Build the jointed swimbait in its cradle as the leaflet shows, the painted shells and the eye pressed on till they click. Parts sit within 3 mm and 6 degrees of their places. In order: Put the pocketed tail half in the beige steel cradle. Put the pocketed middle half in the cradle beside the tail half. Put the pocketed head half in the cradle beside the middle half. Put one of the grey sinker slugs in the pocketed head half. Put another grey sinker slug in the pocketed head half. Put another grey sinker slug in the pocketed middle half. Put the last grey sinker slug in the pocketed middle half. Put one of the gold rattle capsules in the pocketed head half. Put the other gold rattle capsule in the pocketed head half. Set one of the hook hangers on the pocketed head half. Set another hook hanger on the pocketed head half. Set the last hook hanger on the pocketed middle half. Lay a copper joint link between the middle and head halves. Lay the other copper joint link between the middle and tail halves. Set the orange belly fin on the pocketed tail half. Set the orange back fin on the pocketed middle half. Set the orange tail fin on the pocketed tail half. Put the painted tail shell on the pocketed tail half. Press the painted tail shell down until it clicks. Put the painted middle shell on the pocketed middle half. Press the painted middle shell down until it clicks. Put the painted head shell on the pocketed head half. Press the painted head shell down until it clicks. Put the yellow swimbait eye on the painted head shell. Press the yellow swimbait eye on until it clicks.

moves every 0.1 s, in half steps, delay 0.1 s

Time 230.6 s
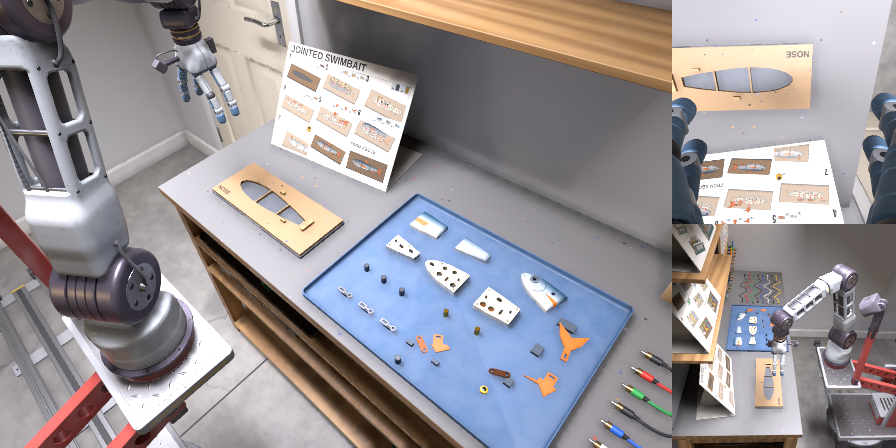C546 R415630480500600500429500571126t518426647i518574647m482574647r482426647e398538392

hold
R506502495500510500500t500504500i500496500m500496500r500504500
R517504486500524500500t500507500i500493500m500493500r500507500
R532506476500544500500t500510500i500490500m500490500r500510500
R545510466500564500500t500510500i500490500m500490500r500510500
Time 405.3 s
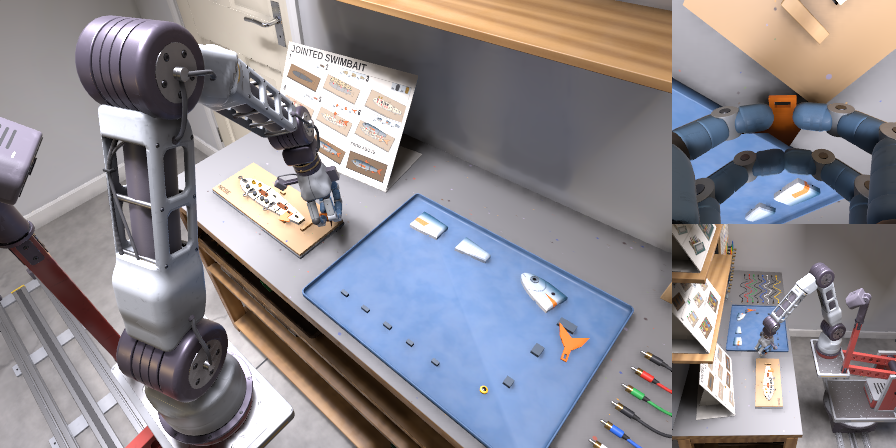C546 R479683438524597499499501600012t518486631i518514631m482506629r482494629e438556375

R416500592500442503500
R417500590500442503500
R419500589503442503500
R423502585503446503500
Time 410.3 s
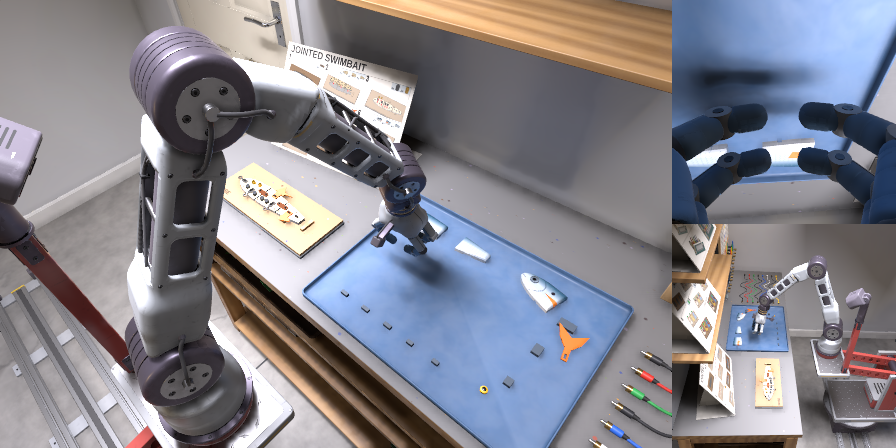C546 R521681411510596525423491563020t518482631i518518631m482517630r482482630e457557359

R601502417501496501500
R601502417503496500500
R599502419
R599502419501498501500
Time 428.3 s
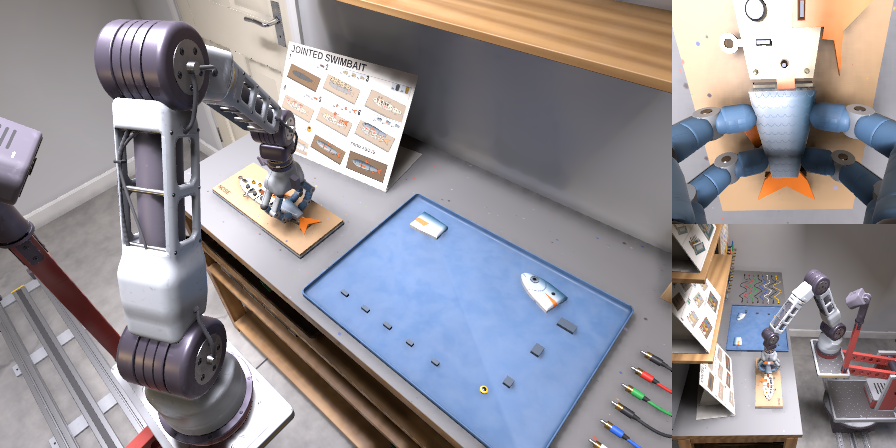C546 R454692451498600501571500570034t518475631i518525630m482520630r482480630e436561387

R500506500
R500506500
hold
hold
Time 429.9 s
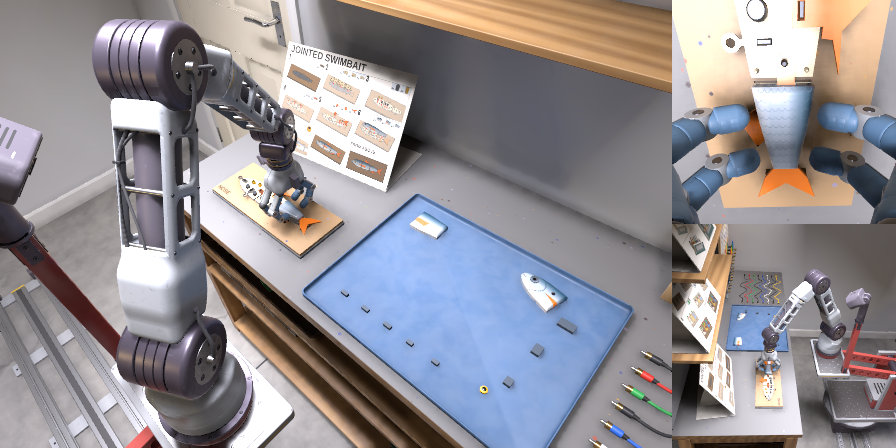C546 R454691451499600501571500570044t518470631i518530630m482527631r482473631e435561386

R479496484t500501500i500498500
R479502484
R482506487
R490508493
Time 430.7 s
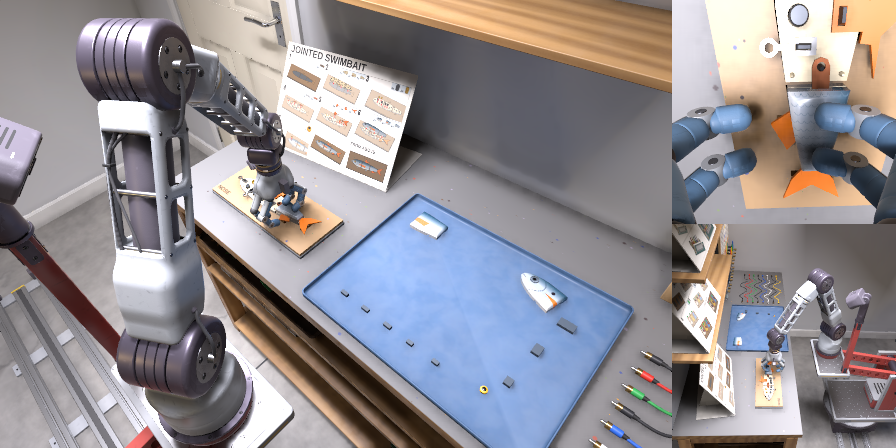C546 R449691447501600501571499570041t518471631i518528630m482528630r482471631e433559384

R499524499i500502503
Rm500502504
R497522497m500503505
Ri500504505m500504505
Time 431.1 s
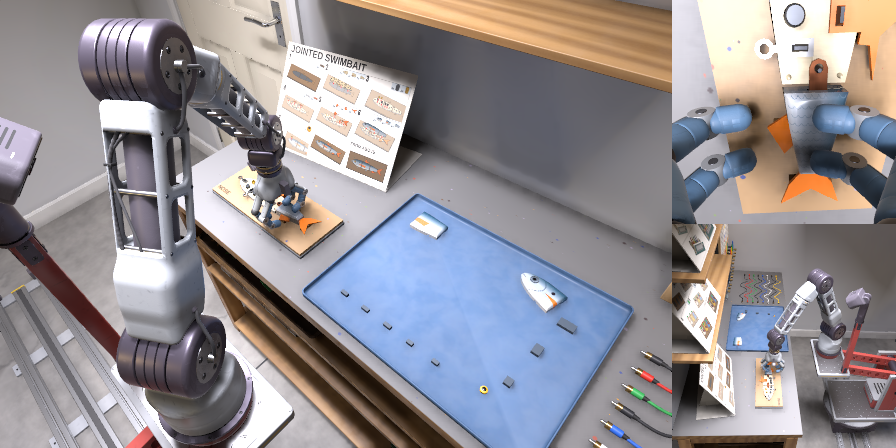C546 R449692447501600502571498570039t518471631i518526627m482526627r482471631e433560385

R496518496i500504506m500504506
R496510496i500505507m500505507
R497502497m500505507
R499494499i500505506m500505506
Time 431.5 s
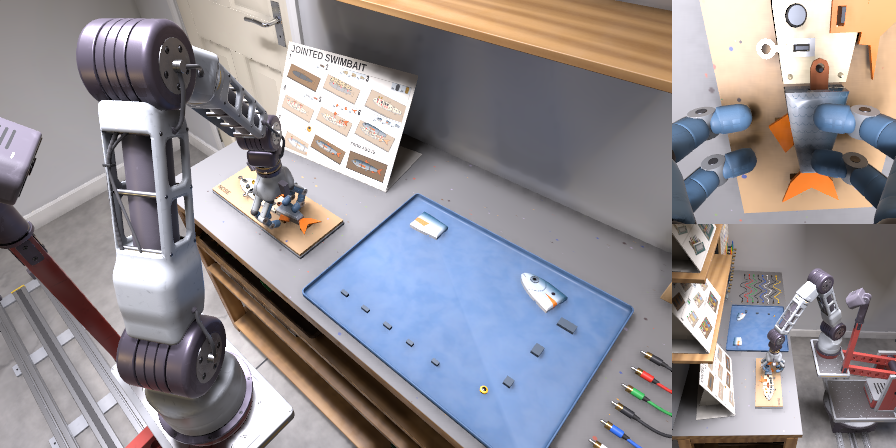C546 R449692447501600502571497570040t518471631i518527629m482527629r482471631e432559384

R499490499
R500492500
Ri500500499m500500499
Ri500497497m500497497
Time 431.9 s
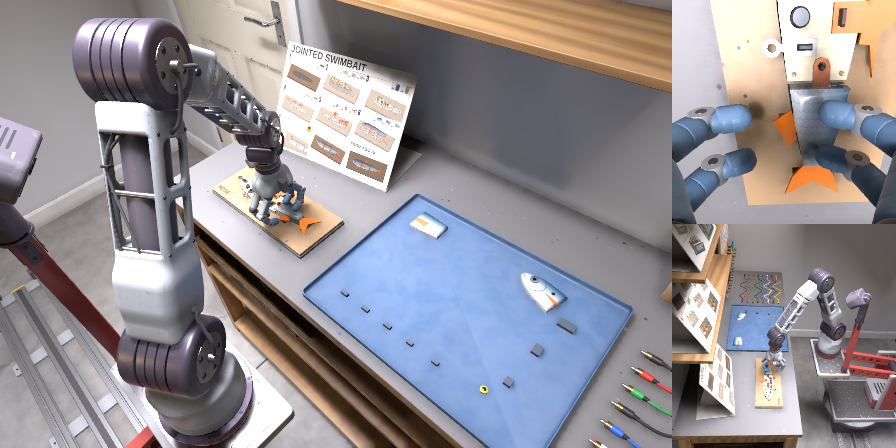C546 R448690447501600501571499570044t518471631i518532635m482531635r482471631e432559383

Ri500497496m500497496
R500496500t500497500i500502498m500502498r500497500
R503480500t500495502i500505502m500506502r500494503
R510464499
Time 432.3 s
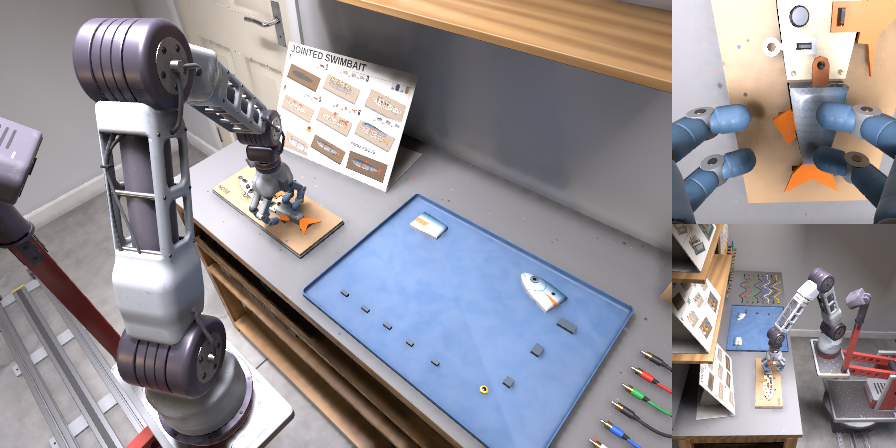C546 R449689447500600500571500570044t518470631i518530631m482530631r482470631e432559383

R538458494
R570462490m500501501
R597478487500500503500
R612494486
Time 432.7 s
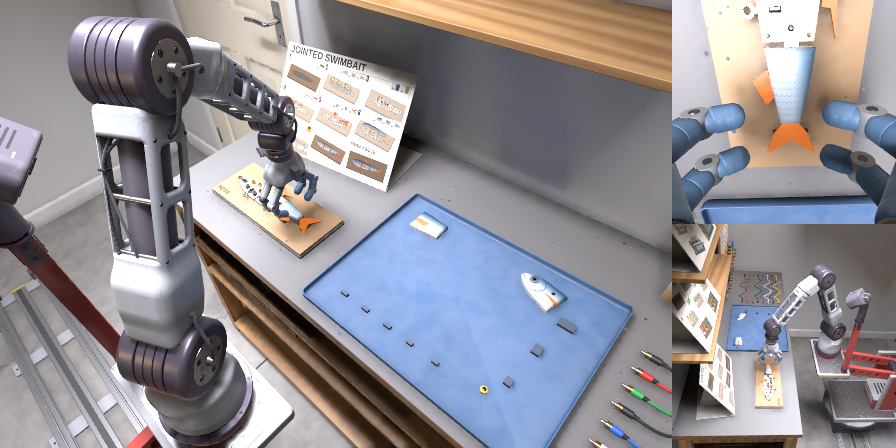C546 R459681445500600501571500570051t518466633i518534634m482535634r482465634e434557378

R621504483t500499501
R620506482500500500500
R620506482503500500500t500499501
R618506483
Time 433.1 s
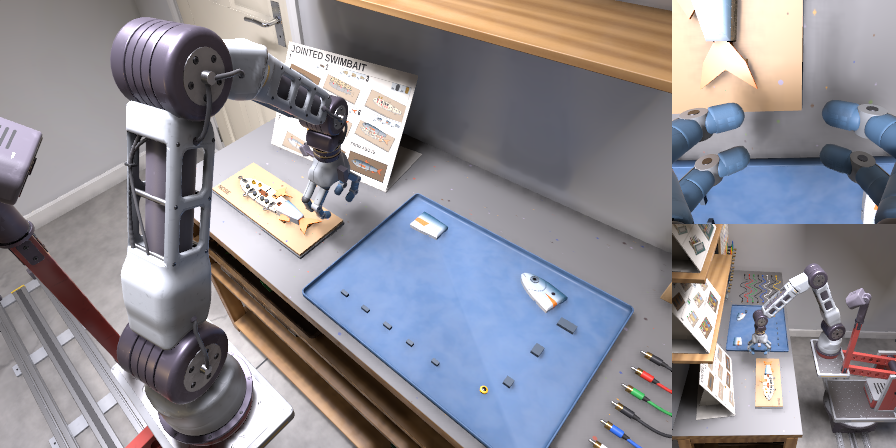C546 R482681442498600501571501570052t518466634i518534634m482535634r482465634e445559378

R618504483500500500500
R619506485500500500500
R621506483
R618506483500500500500
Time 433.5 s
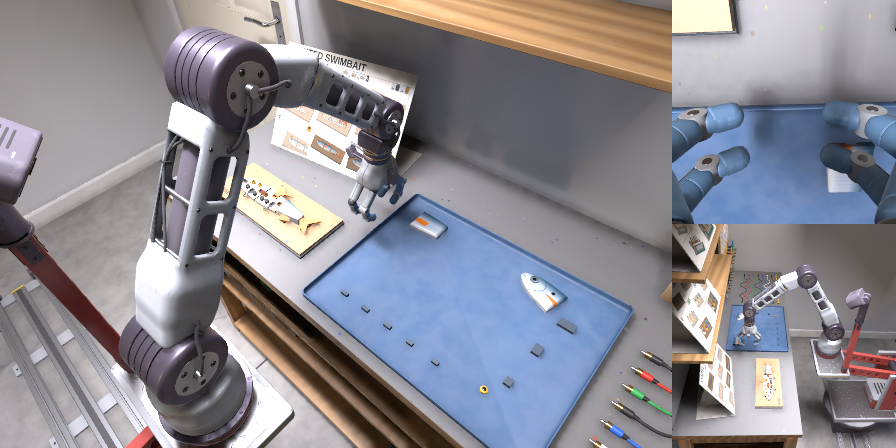C546 R511682438497600502571501570053t518465634i518534634m482535634r482465634e458564380

R615506483501500501500
R608510484
R587524488
R561538492
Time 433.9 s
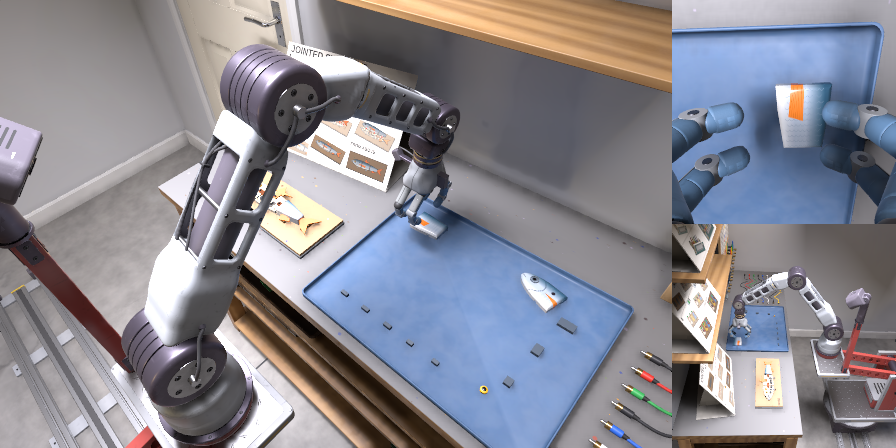C546 R535684435496600503571501570053t518465634i518534634m482535634r482465634e473572381

R534542496
R514536498501500499500
R501520499
hold
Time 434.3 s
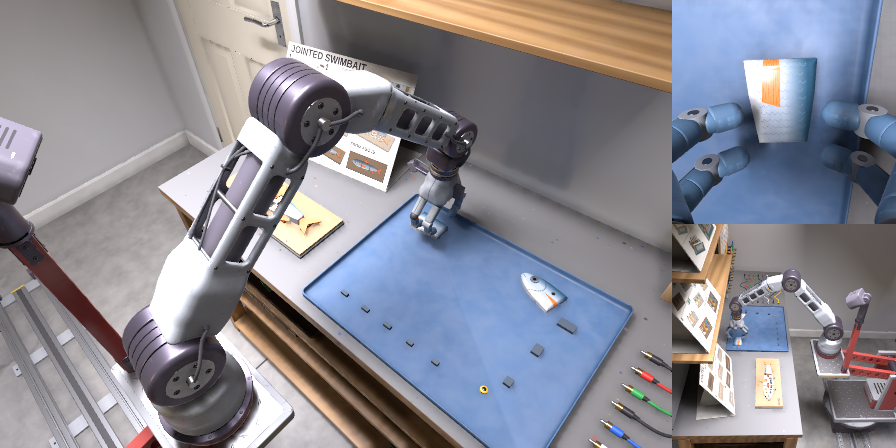C546 R541692434496600503571501570053t518465634i518534634m482535634r482465634e480578383

hold
hold
R500516500
R499532499500498500500
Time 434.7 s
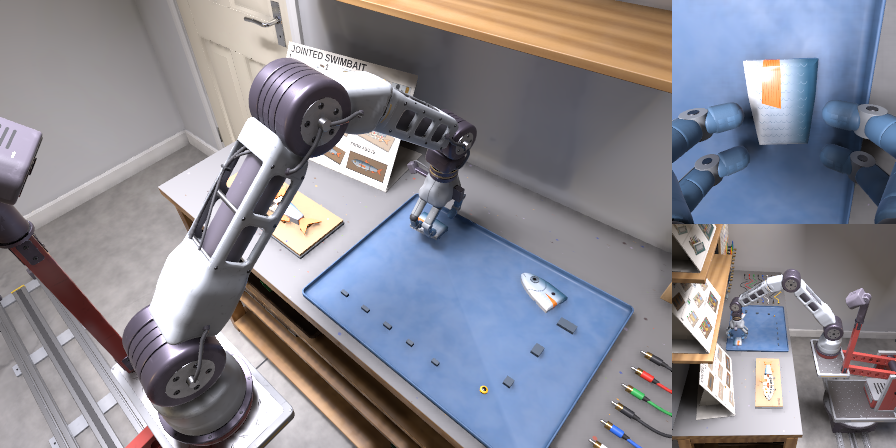C546 R541692434496600503571500570053t518465634i518534634m482535634r482465634e480579383

R499534499
R500526500
R500516500
hold
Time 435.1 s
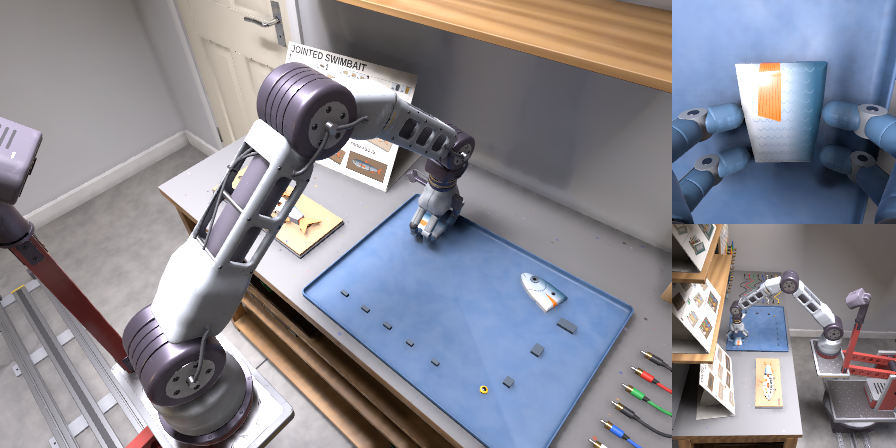C546 R541699434496600503570500571053t518465634i518534634m482535634r482465634e482581385

hold
R500504500t500502498i500499498m500498498r500502498
Rt500506497i500495497m500495497r500505497
R500504500t500503498i500495497r500505497
Rt500499500i500500501m500495498r500505498
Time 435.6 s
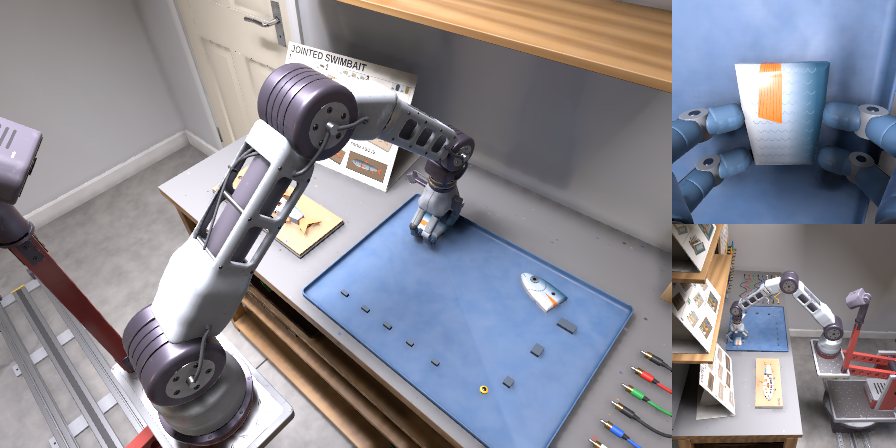C546 R541699434496600503570500571050t518467632i518533632m482532632r482468632e482581385

Rt500499501
Rr500501500
Rt500504500i500494498m500496499r500504499
Rt500507498i500488496m500491497r500509497
Rt500510497i500485494m500488495r500513495
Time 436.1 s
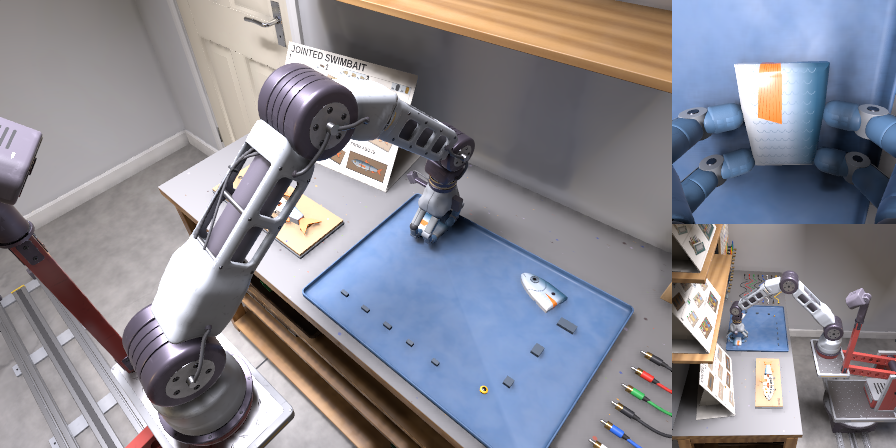C546 R541699434496600503570500571051t518466633i518534633m482530631r482470631e482581385

hold
R500498500i500487496
R500482500m500490497
R497460500
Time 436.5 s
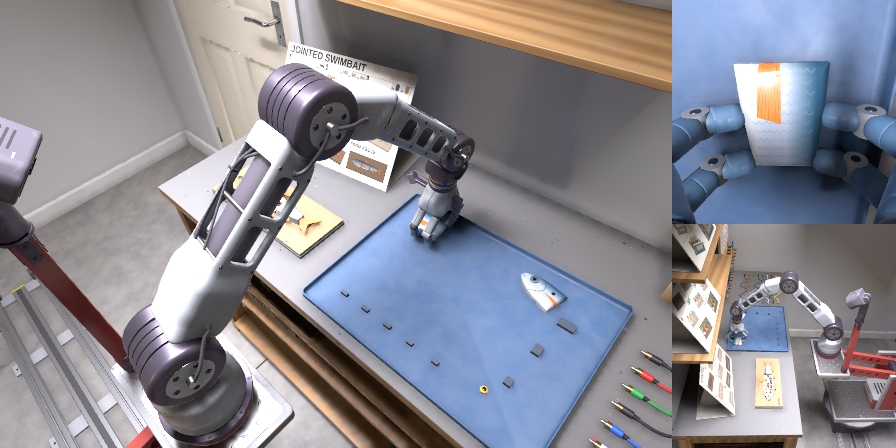C546 R541699434496600503570500571048t518467633i518532632m482528630r482471630e482581385

R483438505
R463430510
R429446520
R401474529
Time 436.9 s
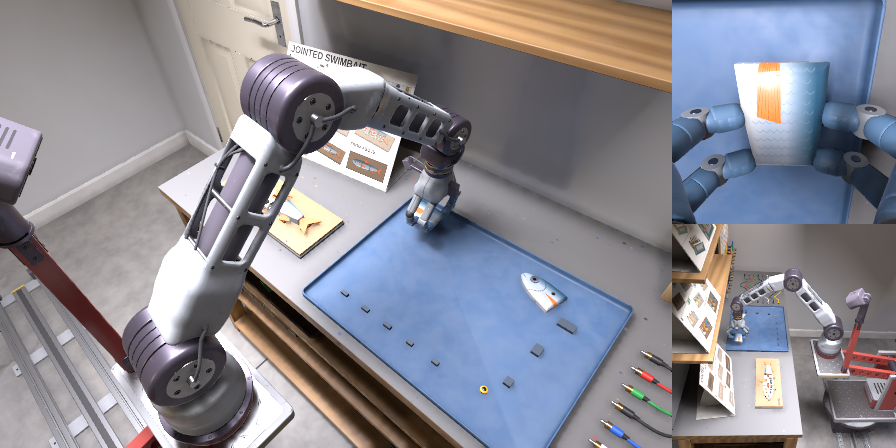C546 R537688435496600504570500571048t518467633i518532632m482528630r482471630e476575382

R387490534
R386496533
R386498533
R384498534
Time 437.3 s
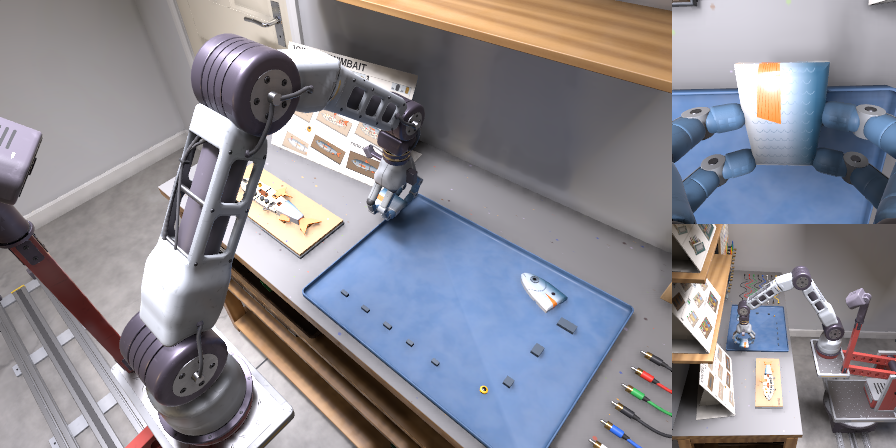C546 R514684441497600503570500571048t518467633i518532632m482528630r482471630e463568383

R384496534
R386498533
R386498533
R386498533500500500500
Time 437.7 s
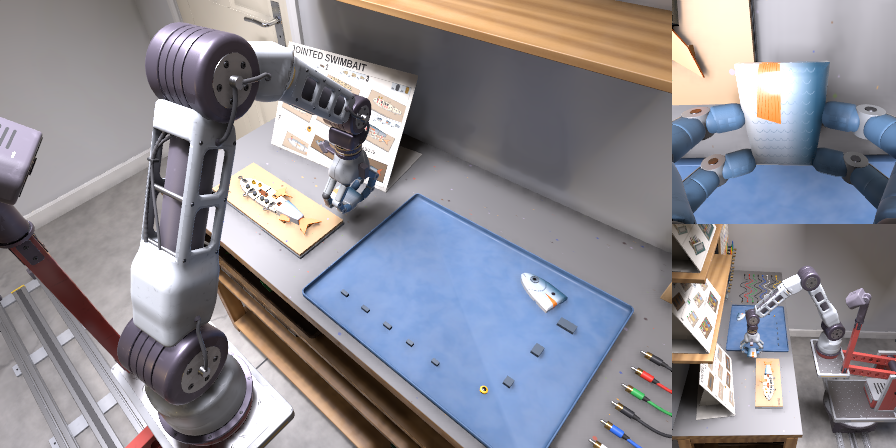C546 R489684448497600503570500571048t518467633i518532632m482528630r482471630e450563384

R387496534
R386498533
R388498533
R394500530
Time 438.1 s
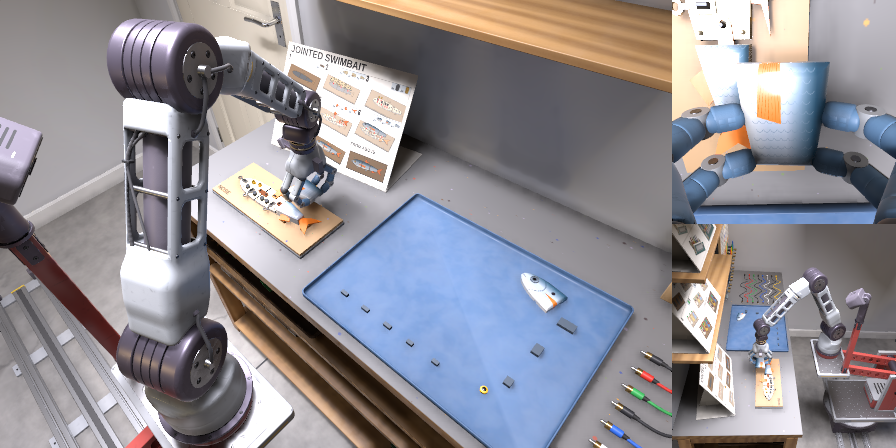C546 R464683456497600503571500571048t518467633i518532632m482528630r482471630e439561385

R411514525
R433526519
R461534511
R484532506
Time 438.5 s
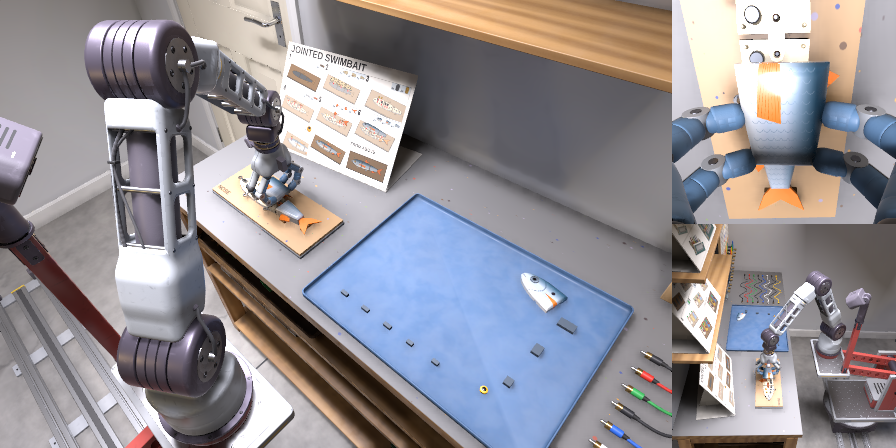C546 R447685461497600503570500571048t518467633i518532632m482528630r482471630e432562389

R497520503
hold
R500500500t500509496m500491498r500511496
hold
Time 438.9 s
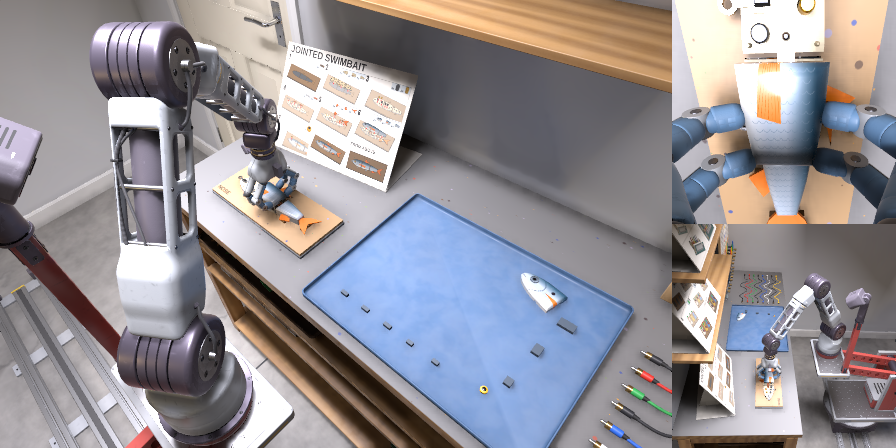C546 R443690462497600503570500571048t518467633i518532632m482528630r482471630e431563392

hold
R500504500500502500500
R500506500
R500508500
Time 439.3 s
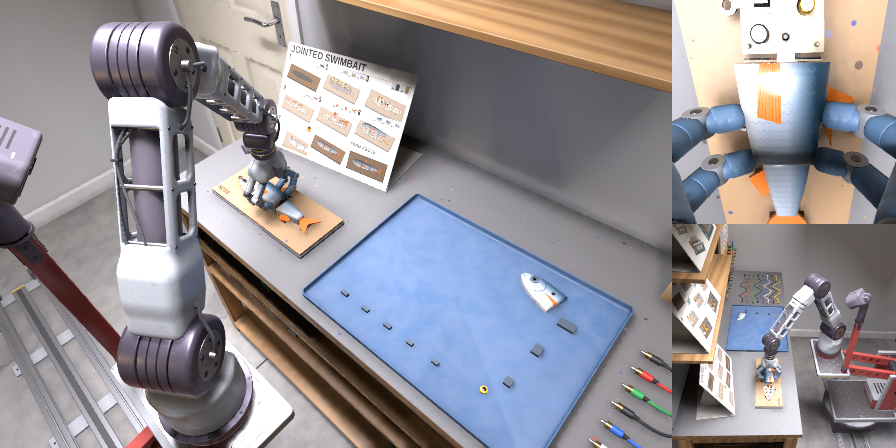C546 R443690462497600503571500571048t518468632i518532632m482528630r482472630e431563392

R500508500
R500508500
R500506500
R500506500
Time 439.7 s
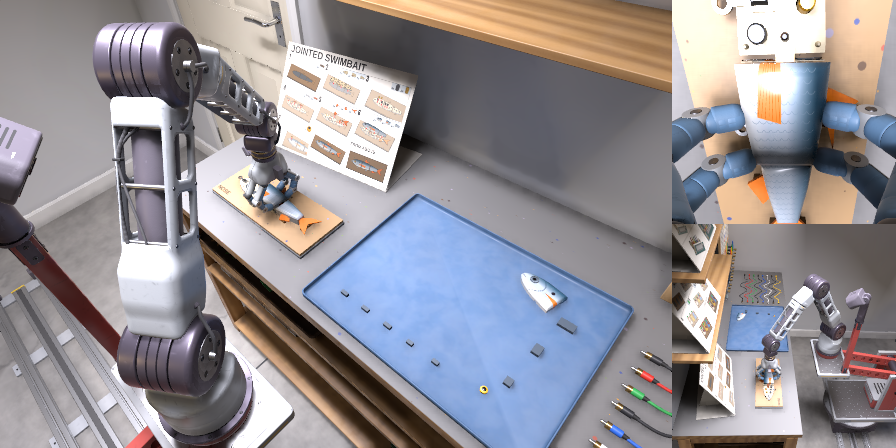C546 R443692462497600503571500570048t518468632i518532632m482528630r482472630e432564393

R500506500
R500506500
R500506500
hold
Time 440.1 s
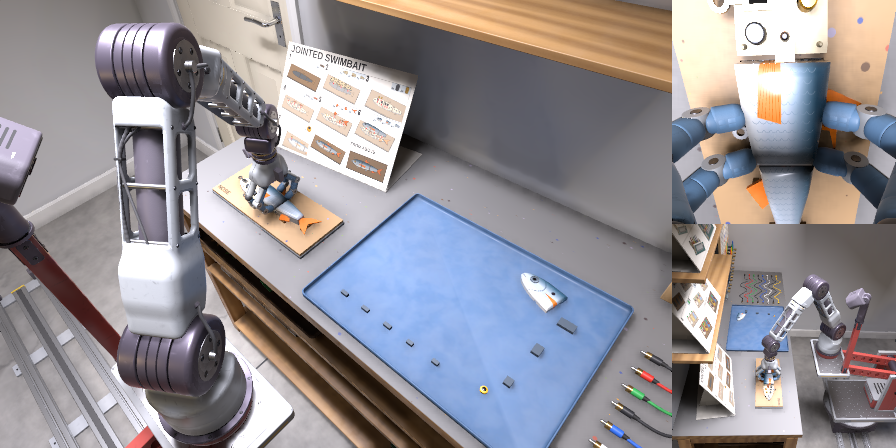C546 R443693462497600503571500570048t518468632i518532632m482528630r482472630e432565394

hold
hold
hold
R500504500t500508497i500488497m500491498r500510497
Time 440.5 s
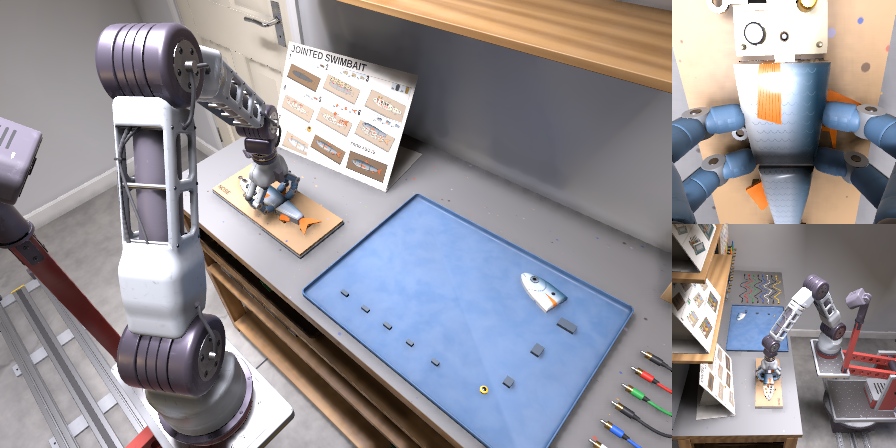C546 R443694462497600504571500570048t518468632i518532632m482528630r482472630e432565394

Rt500504499i500495499m500496499r500505499
Rt500500501i500500501m500499500r500501500
R499502499t500500501m500501500r500499500
R499500499t500500501i500501503
R500496500t500500501i500501503m500501500r500499500
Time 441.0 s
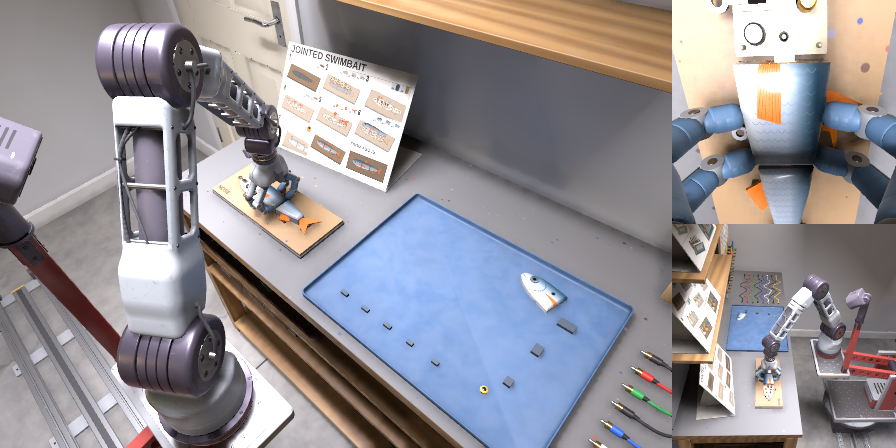C546 R443694462497600504571500570050t518467633i518533631m482529631r482471631e432565394

R500492500t500498504i500502505m500502500r500499500
R499488499499500499500t500498503r500498500
R496482498496500496500i500501503
R489480497492500494500t500501499i500500499m500503503r500496503
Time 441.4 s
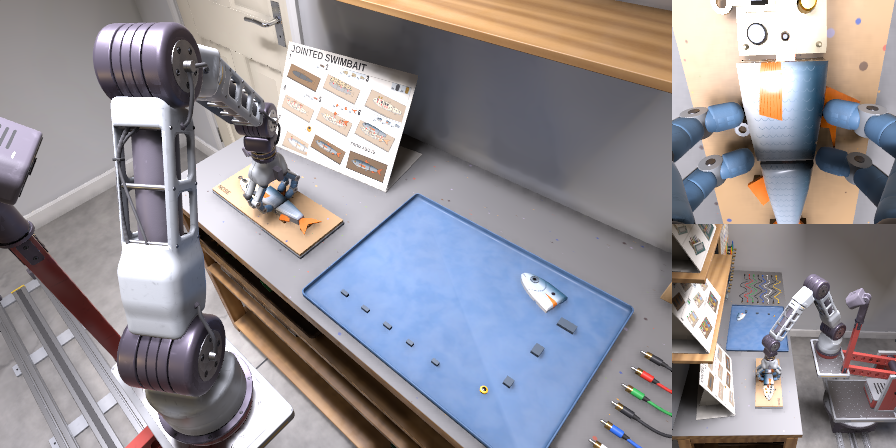C546 R443692462497600503571500570055t518464636i518535636m482531631r482469631e431564393

R479486492t500501498i500499497
R469494488r500498503
R467500487m500501501
R472504490
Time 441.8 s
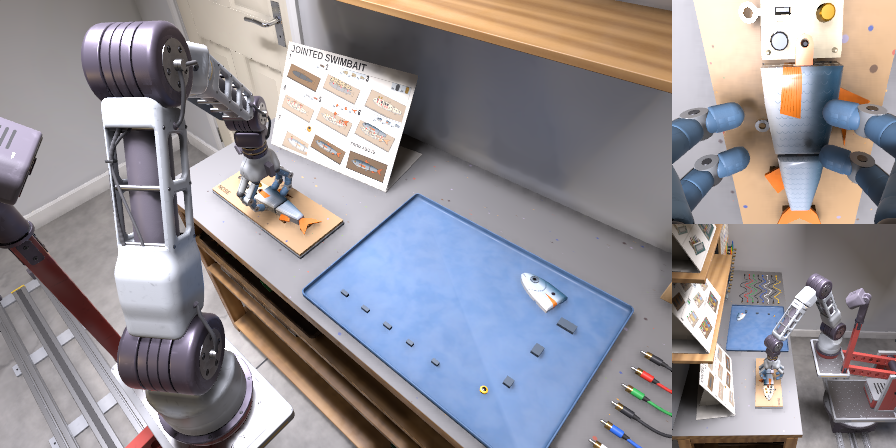C546 R439689460500600500571500570053t518465635i518535635m482534633r482465634e429563391

R483508494
R494512497
R499516499
R500522497i500500501m500500501
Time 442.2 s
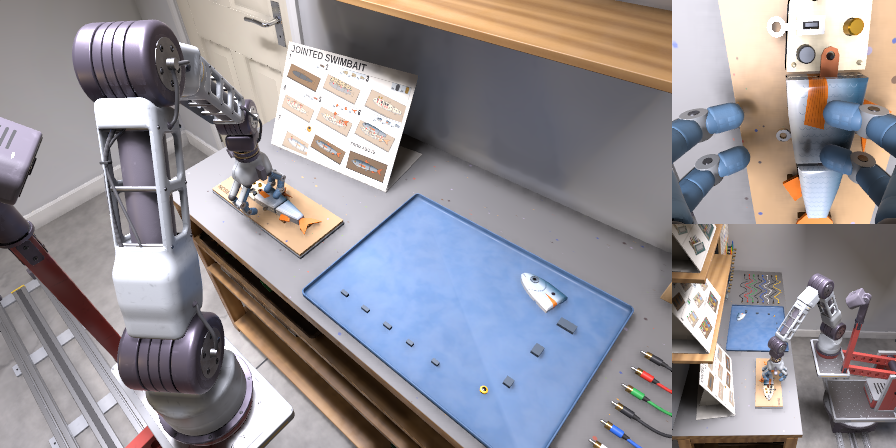C546 R435690459500600500571500570053t518465634i518535633m482535633r482465634e427562391

R500524497i500500502
R499526496i500501503m500501503
R499526496i500501504m500501504
Ri500502505m500502505
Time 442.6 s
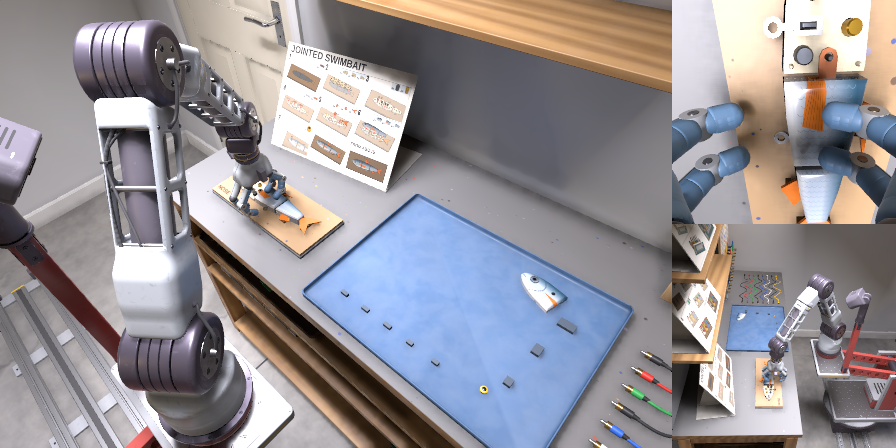C546 R435691459501600502571498570052t518465634i518533631m482533631r482465634e427562391

Rm500504505
Ri500504506m500506506
R499516496m500507506
R499506496i500505506m500508506
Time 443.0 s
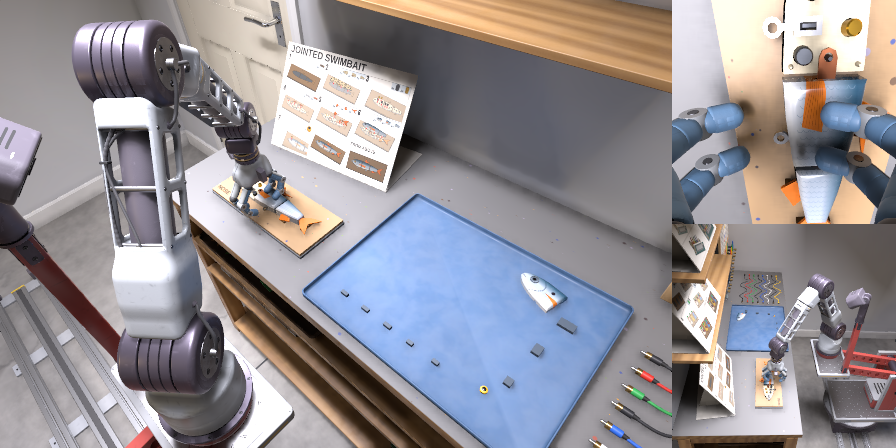C546 R435691459502600502571497570051t518465634i518532631m482531632r482465634e427562391

R499498496i500505506
R500492497i500505504m500508504
R501494499
Rm500501499
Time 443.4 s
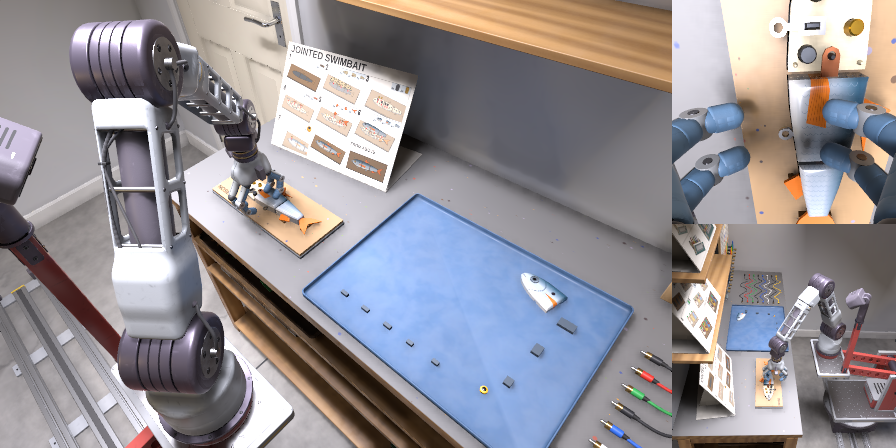C546 R435689459501600501571499570054t518465634i518536637m482537637r482465634e427562390

Ri500498498m500496497
Ri500497497
Ri500497497m500497498
Ri500499498
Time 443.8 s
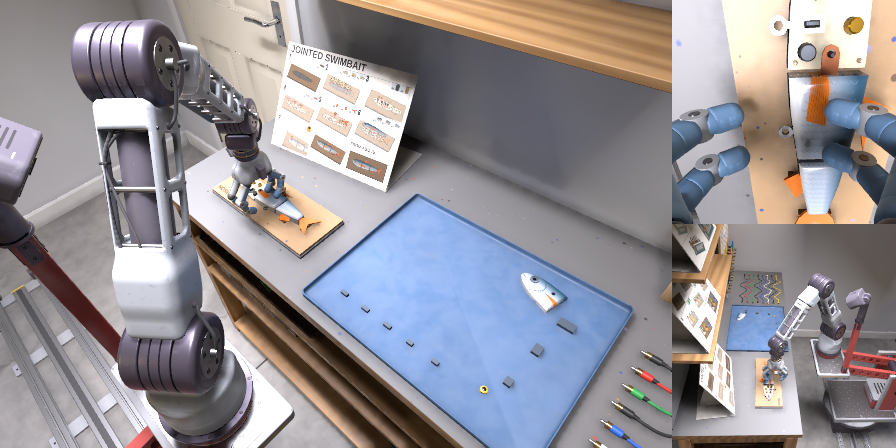C546 R435689458500600500571500570054t518465634i518535636m482536635r482465634e427562390

hold
R500496500t500498502i500502502m500501502r500498502
R504478499
R516460494
R546458479500502500500
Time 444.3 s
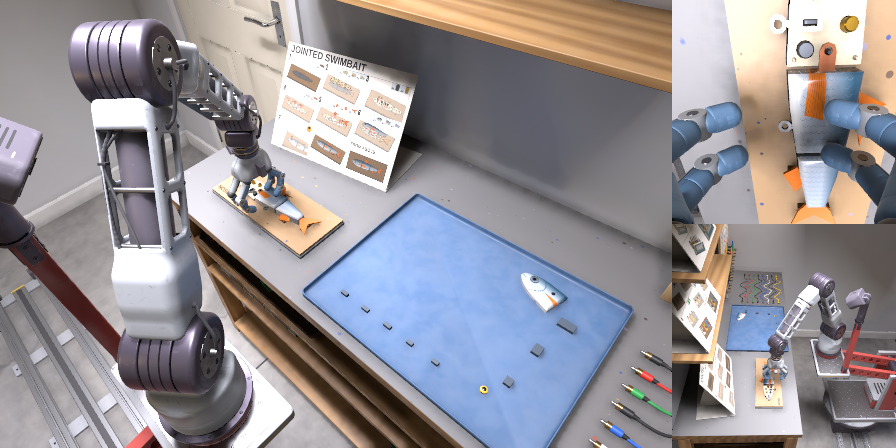C546 R435687458500600500571500570056t518463636i518536636m482536636r482464636e427561389

R576466462500504500500
R601482450500506500500
R612496445500506500500
R615504442499506499500
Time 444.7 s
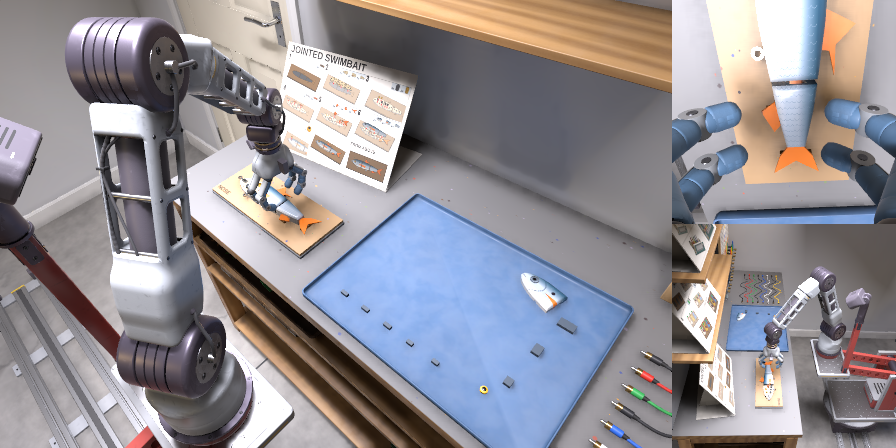C546 R450680451500600500573500568057t518463636i518536637m482536637r482463636e432557380

R615504442499506499500
R614504443499506499500
R615502445499506499500
R617502443499506499500
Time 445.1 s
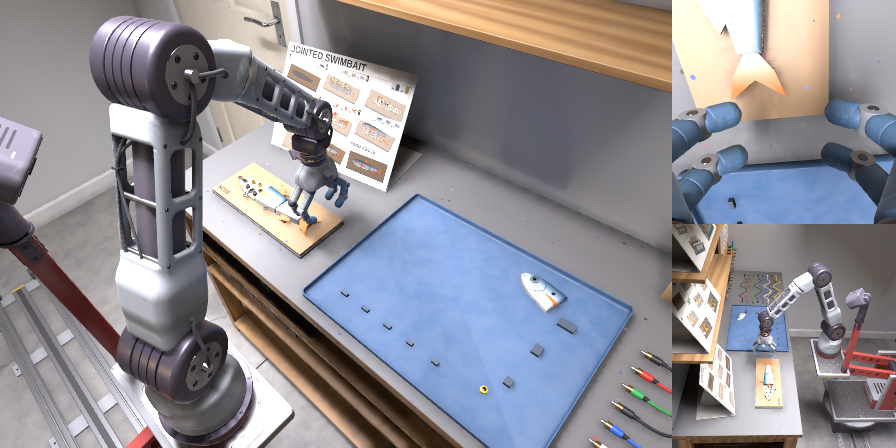C546 R478681437499600500576501565057t518463636i518536637m482536637r482463636e441557375

R615504442499506499500
R615504442500506497500
R615502445500506497500
R614502443499506499500
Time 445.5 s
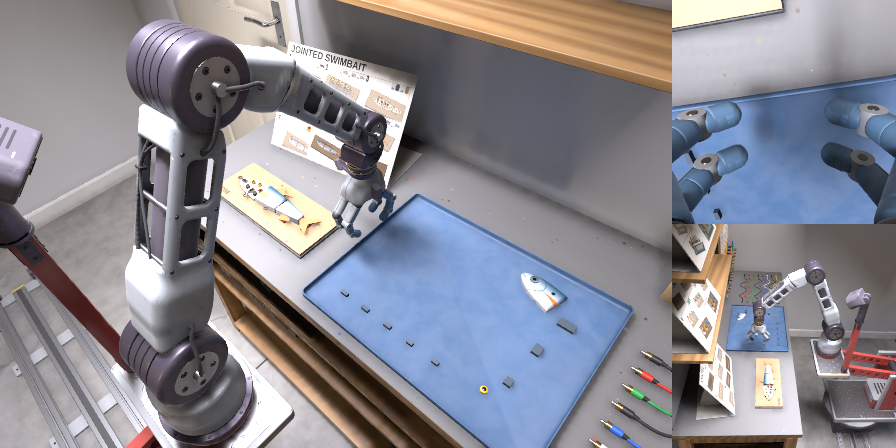C546 R503681425500600500579500561057t518463636i518536637m482536637r482463636e451558372

R615504445499506499500
R617504443499506499500
R615504442500506500500
R614502443500506500500
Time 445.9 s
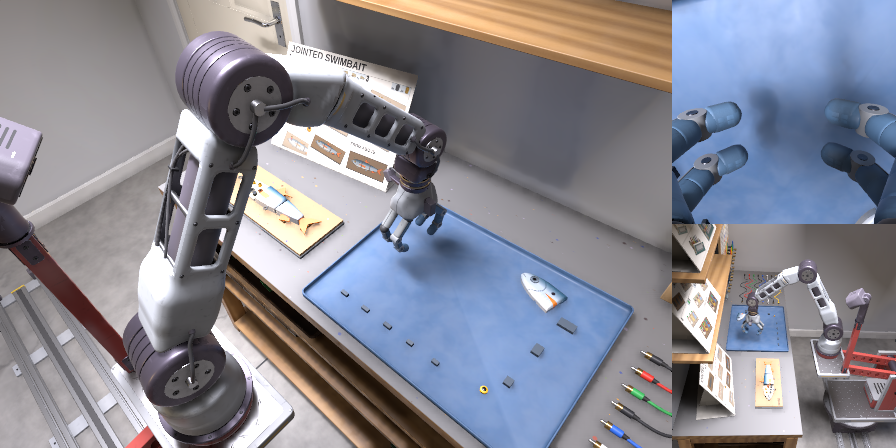C546 R525682414499600500582501558057t518463636i518536637m482536637r482463636e464562370

R614502443500506497500
R614504443500506497500
R617502443499506499500
R615502445499506499500
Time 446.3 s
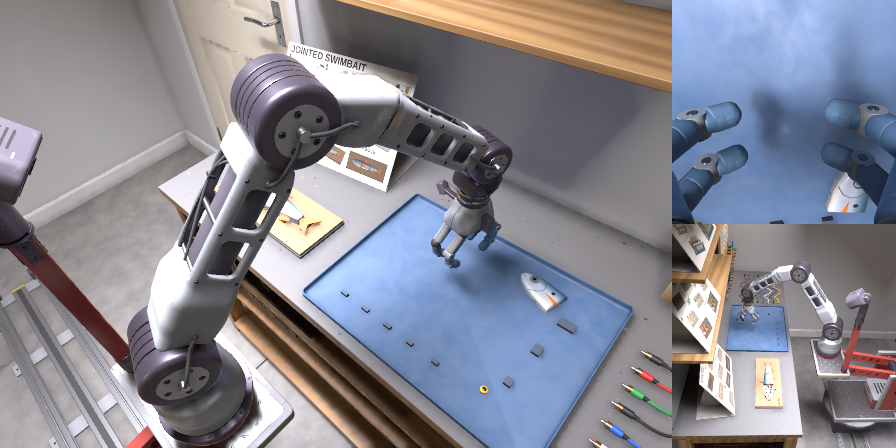C546 R553682400499600500584500554057t518463636i518536637m482536637r482463636e478569366

R614504443499506499500
R611504443
R607508447500504500500
R586522458501506499500
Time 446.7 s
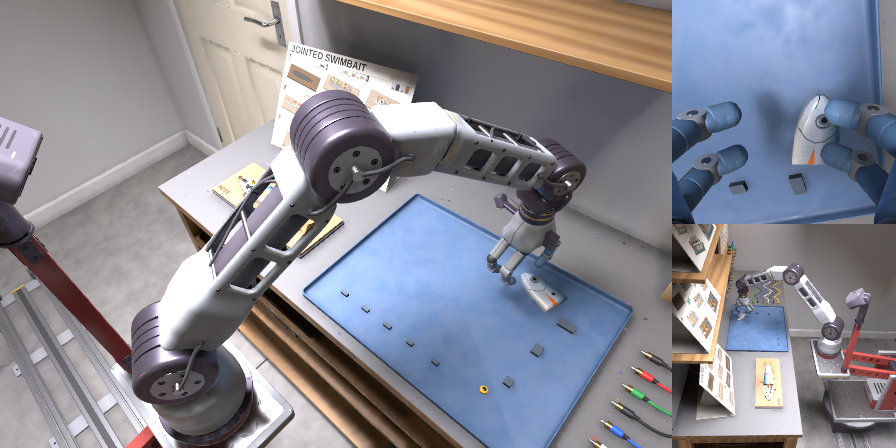C546 R577683388499600500586501551057t518463636i518536637m482536637r482463636e494581363

R563538468
R536540483
R514538495
R501522499
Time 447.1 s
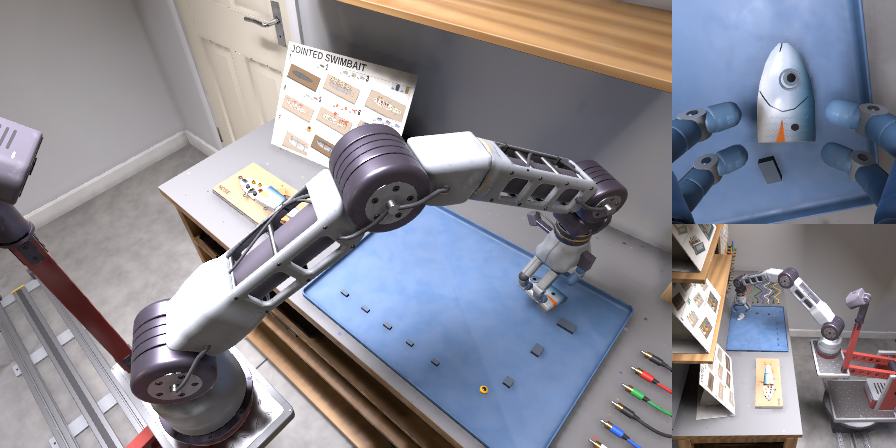C546 R589690383499600500587500549057t518463636i518536637m482536637r482463636e504592360

hold
hold
hold
R501516501499500499500
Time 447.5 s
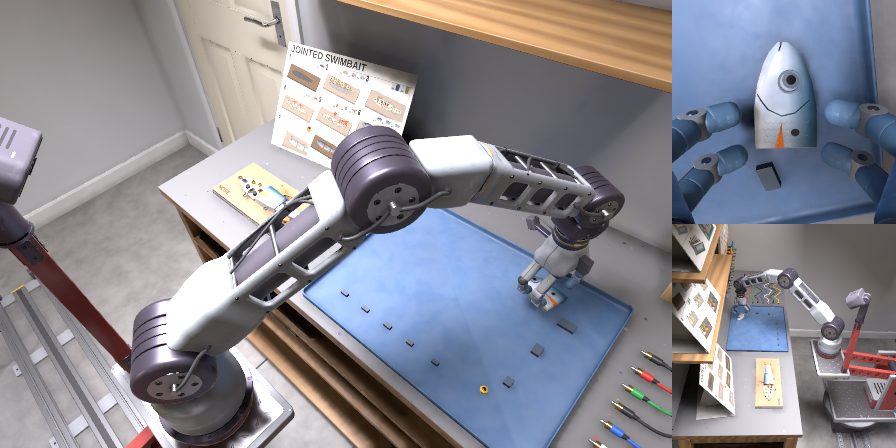C546 R589692382500600500587500549057t518463636i518536637m482536637r482463636e505593360

R503530503
R501534501
R500524500
R500514500
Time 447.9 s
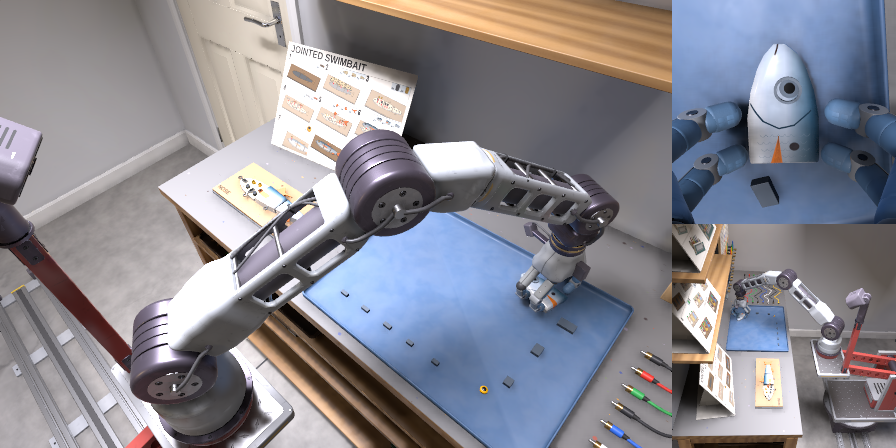C546 R589698383500600500587500549057t518463636i518536637m482536637r482463636e506595361

R500506500
Rt500501499
hold
Rt500502499i500499498m500499498r500502498
Rt500505495i500495494m500495494r500505494
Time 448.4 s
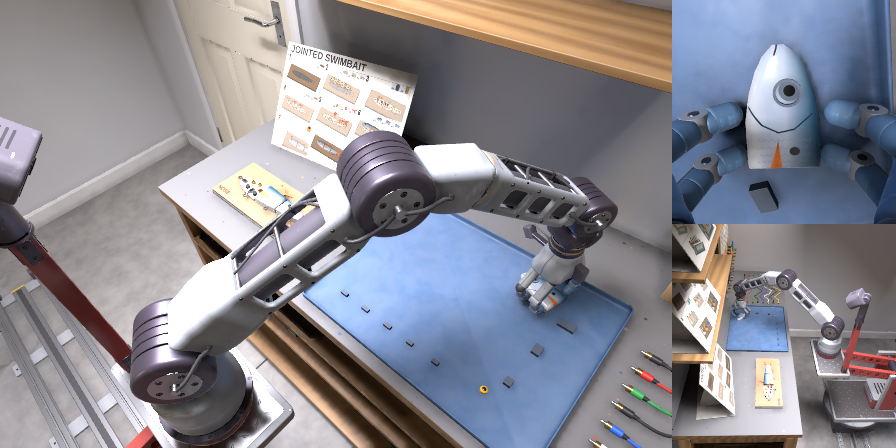C546 R589699383501600500587500549056t518464636i518536636m482536636r482463636e507595361

Rr500505495
Ri500495497m500500501r500500501
R500500500t500500501i500500501m500498500r500502500
Rt500500504i500496500m500492499r500508499
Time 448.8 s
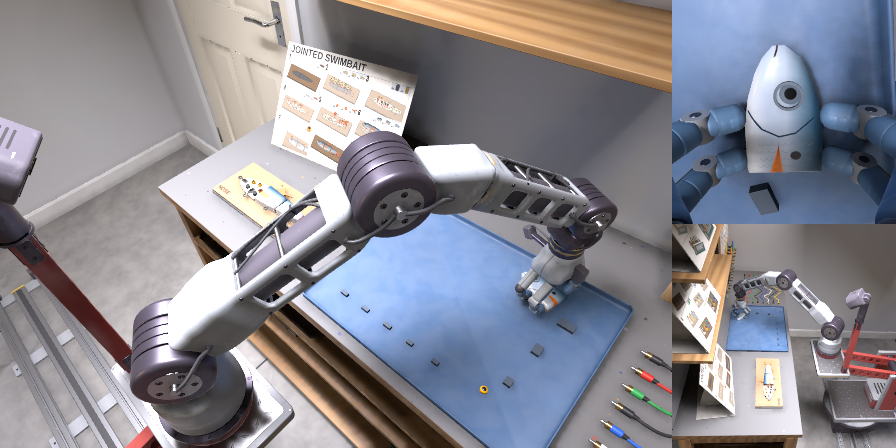C546 R589699383500600500587500549048t518468631i518532631m482536634r482464633e507596361

Rt500504502i500491497m500486495r500514495
Rt500507500i500487496m500484495r500516495
Rt500507498i500489496
Rm500486496
